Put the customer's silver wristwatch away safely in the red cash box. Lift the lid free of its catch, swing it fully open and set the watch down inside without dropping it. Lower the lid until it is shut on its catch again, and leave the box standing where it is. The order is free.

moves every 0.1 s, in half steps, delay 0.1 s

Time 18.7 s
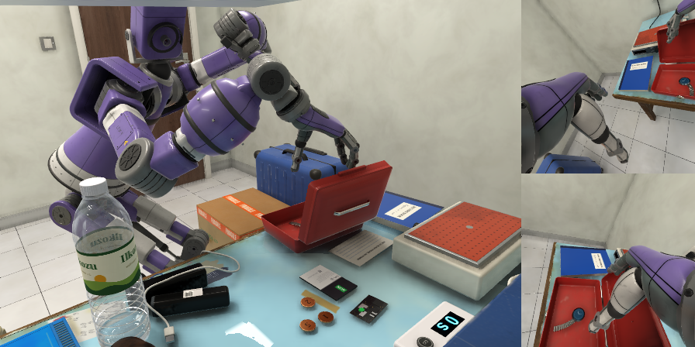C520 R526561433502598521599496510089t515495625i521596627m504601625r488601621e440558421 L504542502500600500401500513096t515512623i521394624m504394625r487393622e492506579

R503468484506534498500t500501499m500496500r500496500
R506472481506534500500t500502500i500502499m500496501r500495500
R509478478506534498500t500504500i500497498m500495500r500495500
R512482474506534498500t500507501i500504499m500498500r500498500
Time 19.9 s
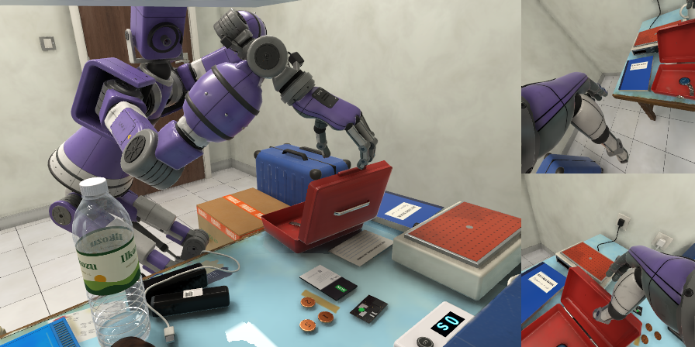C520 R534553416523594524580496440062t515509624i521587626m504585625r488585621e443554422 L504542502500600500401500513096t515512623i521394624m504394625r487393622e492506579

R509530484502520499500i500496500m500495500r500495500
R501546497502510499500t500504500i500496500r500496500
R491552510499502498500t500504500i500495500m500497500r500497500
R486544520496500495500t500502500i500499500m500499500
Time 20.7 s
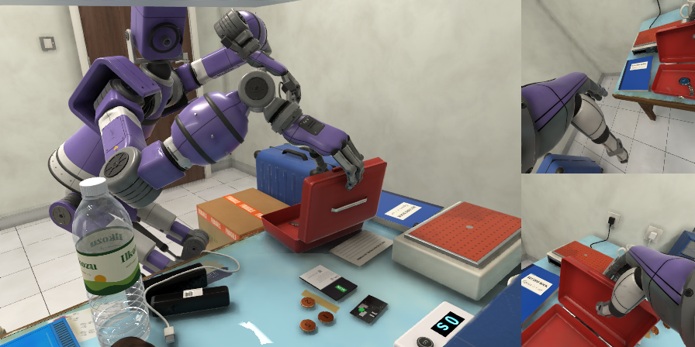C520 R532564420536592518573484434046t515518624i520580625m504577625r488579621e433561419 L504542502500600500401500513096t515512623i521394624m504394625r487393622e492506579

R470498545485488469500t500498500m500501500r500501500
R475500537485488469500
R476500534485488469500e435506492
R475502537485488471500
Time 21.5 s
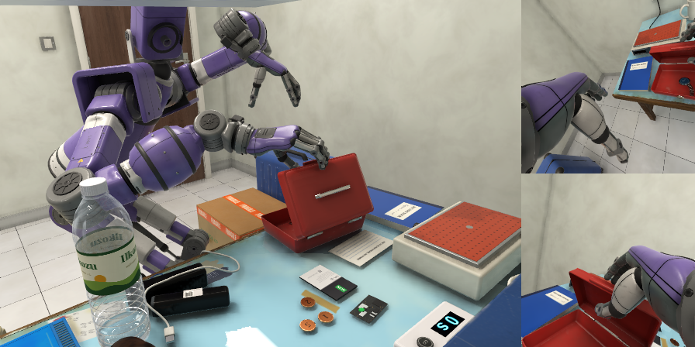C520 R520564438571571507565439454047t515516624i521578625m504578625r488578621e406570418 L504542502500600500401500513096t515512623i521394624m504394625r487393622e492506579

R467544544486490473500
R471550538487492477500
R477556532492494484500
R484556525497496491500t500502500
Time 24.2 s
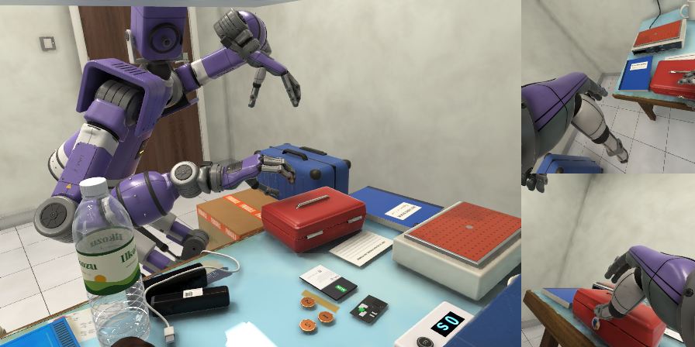C520 R505579456582555515557422473053t515513624i521581625m504581625r487581622e382590437 L504542502500600500401500513096t515512623i521394624m504394625r487393622e492506579

R483446506500480500500m500502500r500502500e492428450
R491464505500488500500e495454470
R496484501t500499500e498480488
hold
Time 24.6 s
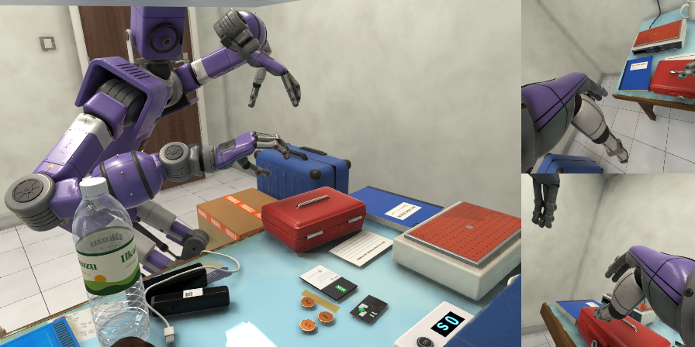C520 R502568458579555526560422482058t515510624i521583625m504584625r487584622e380574426 L504542502500600500401500513096t515512623i521394624m504394625r487393622e492506579

hold
hold
hold
hold
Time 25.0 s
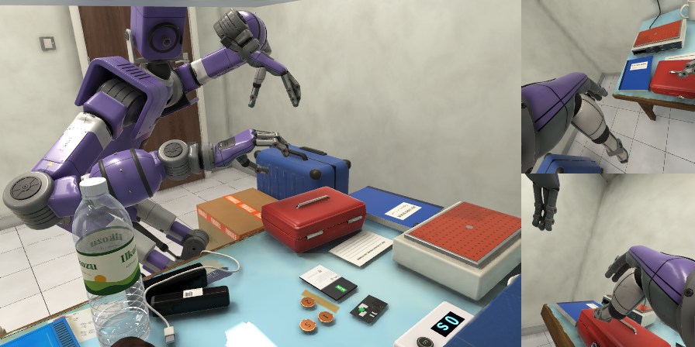C520 R502567458579555527560422482059t515510624i521583625m504584625r487584622e380574425 L504542502500600500401500513096t515512623i521394624m504394625r487393622e492506579

hold
hold
hold
hold
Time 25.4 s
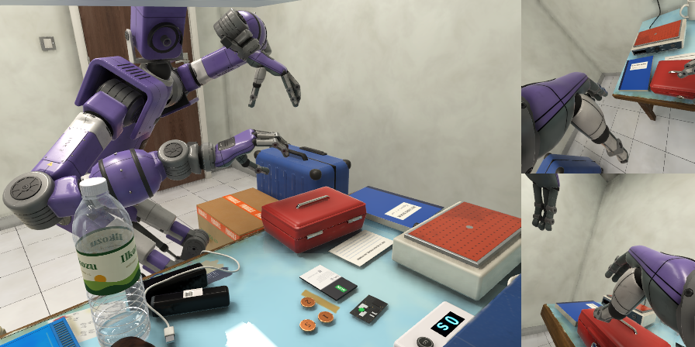C520 R502567458579555527560422482059t515510624i521583625m504584625r487584622e380574425 L504542502500600500401500513096t515512623i521394624m504394625r487393622e492506579

done
